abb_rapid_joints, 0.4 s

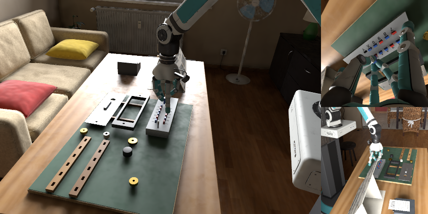R joints 17 39 99 0 42 -28, 587 -164 108, 0 1 -100, 98 18 0, 3, tips 0 -8 146, 95 -31 143, 6 8 147, -7 9 147, -90 -29 145. Torso joints 738. Base. Camera 300 638 591, 30 -79 -53, -92 -38 5
MoveAbsJ [17.5,39.0,99.1,0.5,42.1,-28.3], vmax, fine, tool0;
g_MoveTo 3.3;
Set_thumb [0.0,-8.5,146.4];
Set_index [95.1,-30.6,143.1];
Set_middle [5.6,7.8,147.3];
Set_ring [-6.6,8.5,147.0];
Set_little [-89.7,-29.2,144.7];
Set_torso [738.4];
Set_base [0.0,0.0,0.0];

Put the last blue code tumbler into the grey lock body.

MoveAbsJ [20.8,40.9,98.9,0.2,40.3,-31.8], vmax, fine, tool0;
g_MoveTo 0.0;
Set_thumb [0.0,4.1,139.0];
Set_index [99.9,-32.1,139.6];
Set_middle [-4.1,-3.3,138.4];
Set_ring [2.3,-0.6,140.0];
Set_little [-90.1,-29.3,144.8];
